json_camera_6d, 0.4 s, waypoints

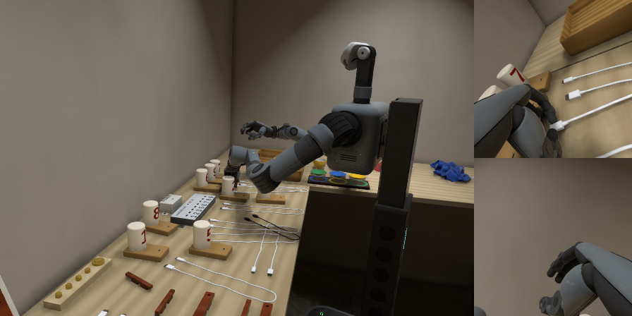R 51 -116 1761, -74 48 -48, -65 -69 31, 34, tips 17 22 123, 26 72 124, 6 72 124, -13 40 67. L -18 140 1751, -3 96 27, 29 27 -92, 1, tips 17 -33 107, 25 -56 109, 6 -45 64, -13 -42 57. Base. Camera 607, 3 -96 -26
{"right": {"position": [0.051, -0.116, 1.761], "rotation": [0.177, -0.540, -0.823, -0.654, -0.689, 0.311], "gripper": 0.034, "thumb": [0.017, 0.022, 0.123], "index": [0.026, 0.072, 0.124], "middle": [0.006, 0.072, 0.124], "ring": [-0.013, 0.040, 0.067]}, "left": {"position": [-0.018, 0.140, 1.751], "rotation": [0.956, -0.054, 0.287, 0.291, 0.269, -0.918], "gripper": 0.001, "thumb": [0.017, -0.033, 0.107], "index": [0.025, -0.056, 0.109], "middle": [0.006, -0.045, 0.064], "ring": [-0.013, -0.042, 0.057]}, "base": [0.000, 0.000, 0.000]}

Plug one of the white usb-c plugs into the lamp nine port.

{"right": {"position": [0.051, -0.117, 1.761], "rotation": [0.177, -0.539, -0.823, -0.654, -0.689, 0.311], "gripper": 0.033, "thumb": [0.017, 0.021, 0.123], "index": [0.026, 0.072, 0.124], "middle": [0.006, 0.072, 0.124], "ring": [-0.013, 0.040, 0.066]}, "left": {"position": [0.001, 0.074, 1.720], "rotation": [0.832, -0.244, 0.498, 0.541, 0.559, -0.629], "gripper": 0.001, "thumb": [0.019, -0.043, 0.103], "index": [0.024, -0.047, 0.103], "middle": [0.006, -0.045, 0.064], "ring": [-0.013, -0.041, 0.058]}, "base": [0.000, 0.000, 0.000]}
